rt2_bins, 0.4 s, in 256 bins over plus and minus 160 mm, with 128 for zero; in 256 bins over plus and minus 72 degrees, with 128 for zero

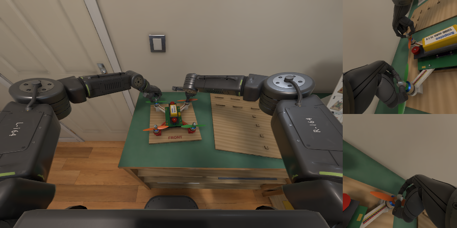R 647 -98 93, 0 0 -100, 97 -25 0, 6, tips 14 26 90, 16 52 92, 5 36 56, -8 34 51, -17 33 45. L 635 94 92, -1 2 -100, -66 75 2, 5, tips 15 -26 90, 15 -50 92, 6 -37 53, -8 -34 48, -18 -34 43. Base. Head 0 50. Camera 132 1 565, 64 0 -77, 0 -100 0

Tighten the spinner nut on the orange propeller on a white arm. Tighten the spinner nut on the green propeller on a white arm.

0 129 128 128 129 128 202 221 128 126 128 128 130 128 128 128 128 128 128 128 128 128 128 127 127 128 128 128 113 237 128 137 132 126 118 133 128 128 128 128 128 128 128 128 128 128 128 128 128 128
